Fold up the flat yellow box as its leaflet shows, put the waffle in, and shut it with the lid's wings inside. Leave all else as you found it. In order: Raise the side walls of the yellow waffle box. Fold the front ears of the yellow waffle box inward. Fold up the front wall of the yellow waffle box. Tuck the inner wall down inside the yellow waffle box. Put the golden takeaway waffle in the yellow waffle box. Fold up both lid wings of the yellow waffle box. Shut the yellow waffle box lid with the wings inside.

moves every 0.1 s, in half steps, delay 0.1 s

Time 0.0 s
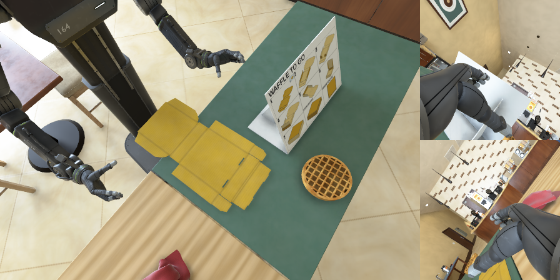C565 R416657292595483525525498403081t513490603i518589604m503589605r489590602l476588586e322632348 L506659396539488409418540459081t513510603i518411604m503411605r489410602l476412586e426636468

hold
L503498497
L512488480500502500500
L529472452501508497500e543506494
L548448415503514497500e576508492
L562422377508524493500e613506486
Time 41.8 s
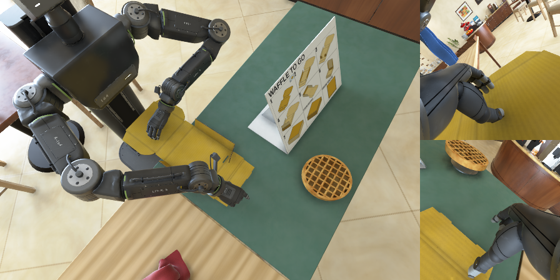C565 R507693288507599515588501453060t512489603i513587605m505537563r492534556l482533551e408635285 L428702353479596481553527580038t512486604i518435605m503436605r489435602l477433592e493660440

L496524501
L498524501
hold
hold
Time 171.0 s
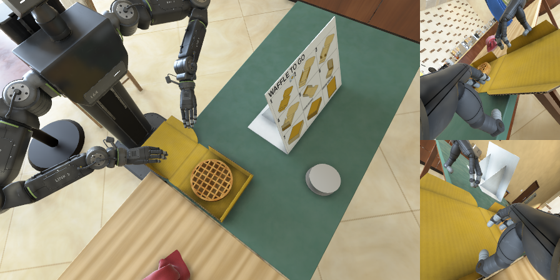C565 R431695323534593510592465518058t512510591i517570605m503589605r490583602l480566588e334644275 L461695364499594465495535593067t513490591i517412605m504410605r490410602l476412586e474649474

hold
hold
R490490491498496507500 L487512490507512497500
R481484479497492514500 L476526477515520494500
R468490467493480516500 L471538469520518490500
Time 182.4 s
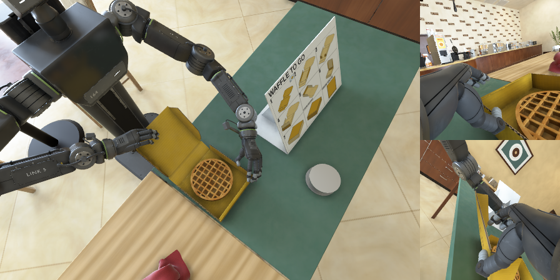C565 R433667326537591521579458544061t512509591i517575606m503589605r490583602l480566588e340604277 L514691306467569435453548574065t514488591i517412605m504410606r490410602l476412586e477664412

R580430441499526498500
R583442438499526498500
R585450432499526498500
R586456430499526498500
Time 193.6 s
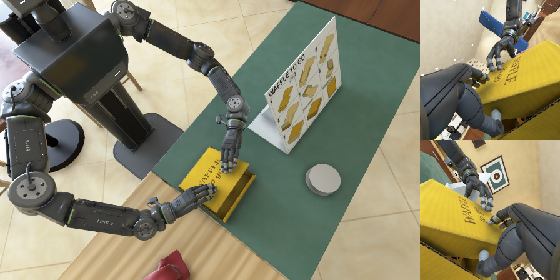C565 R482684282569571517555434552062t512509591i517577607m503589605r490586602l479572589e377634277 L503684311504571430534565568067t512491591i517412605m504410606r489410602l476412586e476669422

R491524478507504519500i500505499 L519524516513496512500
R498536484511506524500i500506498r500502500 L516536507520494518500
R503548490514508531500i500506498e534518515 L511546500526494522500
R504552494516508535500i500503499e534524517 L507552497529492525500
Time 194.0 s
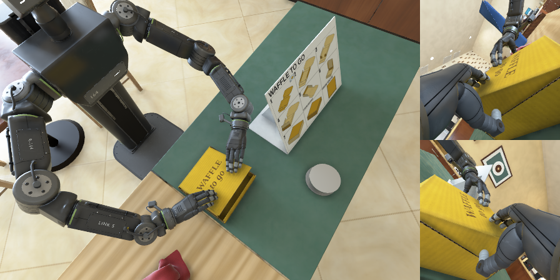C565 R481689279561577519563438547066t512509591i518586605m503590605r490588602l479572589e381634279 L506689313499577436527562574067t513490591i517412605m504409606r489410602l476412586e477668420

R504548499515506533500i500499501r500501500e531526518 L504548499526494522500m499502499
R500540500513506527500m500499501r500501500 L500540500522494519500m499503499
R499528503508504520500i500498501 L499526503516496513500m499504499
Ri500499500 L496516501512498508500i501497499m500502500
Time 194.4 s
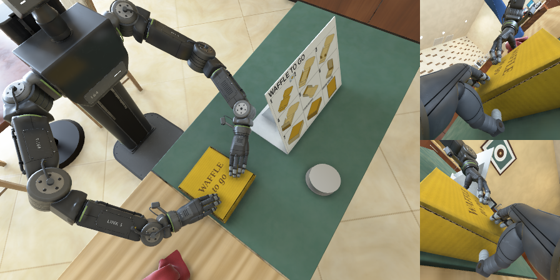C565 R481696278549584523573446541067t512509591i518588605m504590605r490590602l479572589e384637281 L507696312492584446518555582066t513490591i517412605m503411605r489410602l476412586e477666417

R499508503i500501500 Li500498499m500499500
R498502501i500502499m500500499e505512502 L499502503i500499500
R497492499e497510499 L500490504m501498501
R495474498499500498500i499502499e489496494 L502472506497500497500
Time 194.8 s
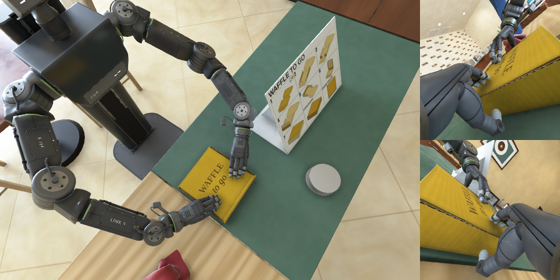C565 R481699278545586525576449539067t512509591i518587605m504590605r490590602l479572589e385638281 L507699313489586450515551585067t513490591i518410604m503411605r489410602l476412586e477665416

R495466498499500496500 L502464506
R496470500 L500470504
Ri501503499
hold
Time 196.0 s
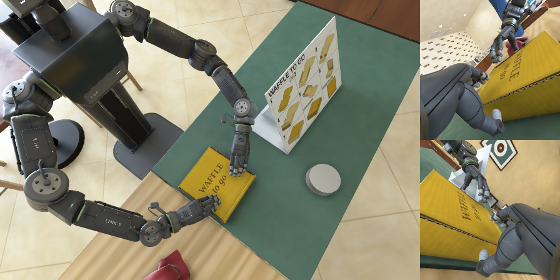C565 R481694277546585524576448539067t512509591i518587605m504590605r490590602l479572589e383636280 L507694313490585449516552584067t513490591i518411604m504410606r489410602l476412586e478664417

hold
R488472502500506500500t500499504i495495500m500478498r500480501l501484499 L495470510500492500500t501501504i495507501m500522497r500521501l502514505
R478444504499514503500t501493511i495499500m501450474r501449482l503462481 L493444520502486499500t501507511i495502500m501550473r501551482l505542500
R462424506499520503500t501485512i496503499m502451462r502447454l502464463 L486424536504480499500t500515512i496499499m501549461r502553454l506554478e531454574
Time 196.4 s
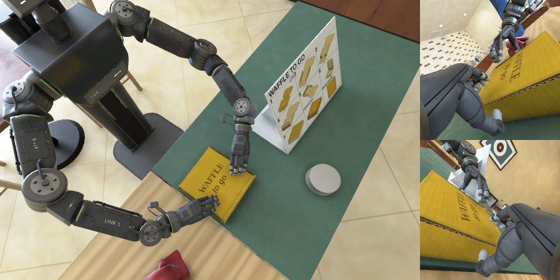C565 R481693277547585523576448538060t512509593i515584606m503578604r489579603l480564589e382635280 L507693314491585449514552584060t513491593i515414605m504422605r489421603l477420589e479664418

R447422508499522503500t503483508m502470465l502477465 L479422551504478500500t499517509l504539460
R436428506499522503500t500488503l501496478 L475426561503476501500t499514503l502516467
R431434505500522504500m500498494 L470434567503476501500i500499500m500502494l501501484
R427438505500522504500t499498499m500500495r500501497 L470440572503476501500m500501495r500500497l500499495
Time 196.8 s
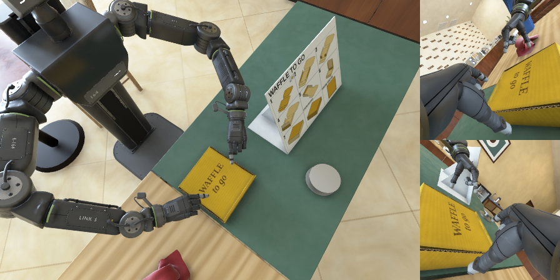C565 R473681278548586517581449529059t514491604i513588604m505537567r492533558l482533552e370625275 L505681321498587450504550587059t513509604i513411604m505463567r491467557l482468554e484656431

R423440506500520504500r500500499l500500499 L469442574503478501500
R420442505500520504500r500500499l500500499 L469442574503478501500
R420442505500520504500 L469442574503478501500l501500499
R424442504500522504500 L470440572503476501500
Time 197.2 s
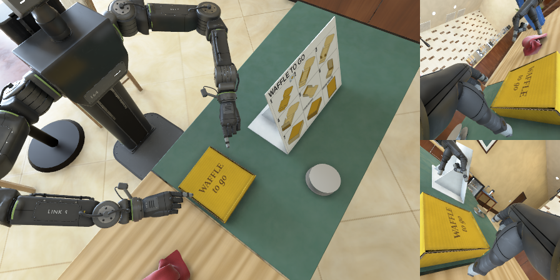C565 R459670278548587510586451518060t513490603i513588604m505537563r492533556l482533550e351613274 L500670334505587452491549587060t513510603i513411604m505464563r491467555l482467551e485645449

R429444506500520504500 L473442568504476500500
R450458504501516502500 L480456548
R471474503 L489476528503490501500
hold
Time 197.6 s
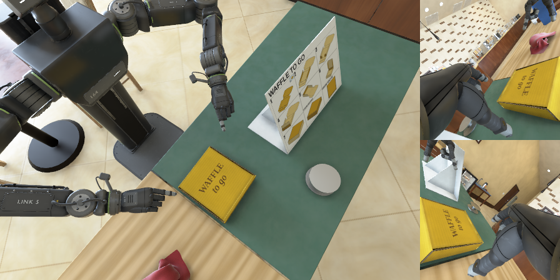C565 R450663279548588505587452509060t513490603i513588604m505537563r492533556l482533550e341607276 L496663343510588454482547586060t513510603i513411604m505464563r491467555l482467551e483642457

R497498499
hold
L499498503
hold
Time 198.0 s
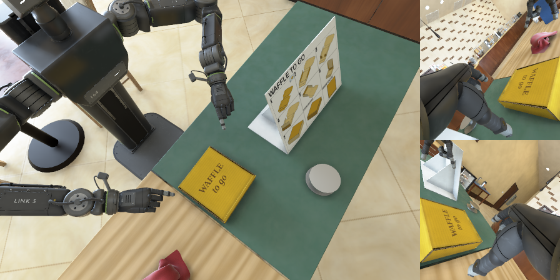C565 R450663278547588505588453509060t513490603i513588604m505537563r492533556l482533550e341606276 L497663343510588454481547586060t513510603i513411604m505464563r491467555l482467551e483642458

hold
hold
hold
hold
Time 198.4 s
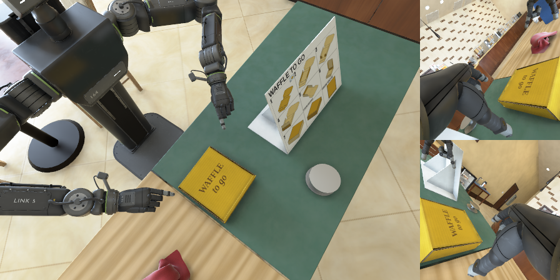C565 R450663278547588505588453509060t513490603i513588604m505537563r492533556l482533550e341606276 L497663343510588454481547586060t513510603i513411604m505464563r491467555l482467551e483642458

hold
hold
hold
hold
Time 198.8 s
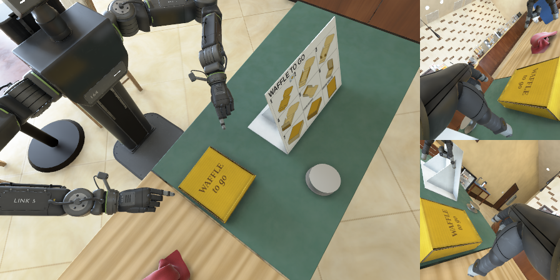C565 R450663278547588505588453509060t513490603i513588604m505537563r492533556l482533550e341606276 L497663343510588454481547586060t513510603i513411604m505464563r491467555l482467551e483642458

done
